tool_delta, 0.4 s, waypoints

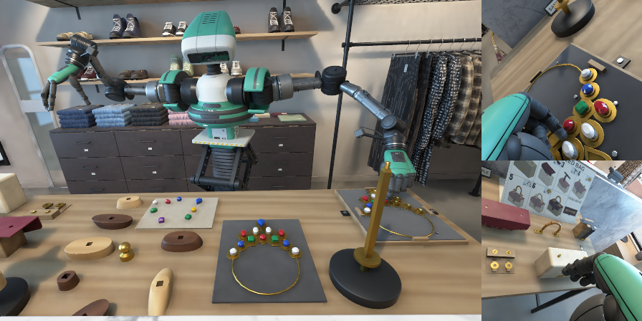R -614 110 844, 0 100 0, -61 0 -79, 96, tips 15 -12 123, 21 106 124, 4 106 125, -13 107 122, -28 104 102. L 444 388 637, -1 100 0, 23 1 97, 14, tips 15 -26 125, 15 -67 125, 6 -43 72, -10 -41 65, -22 -39 59. Base. Camera 421, -1 38 93, 100 3 0

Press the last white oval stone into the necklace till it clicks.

R501500499 L500500490500500500495t500495499i500504500m500499502r500500501l500500500 B500500500
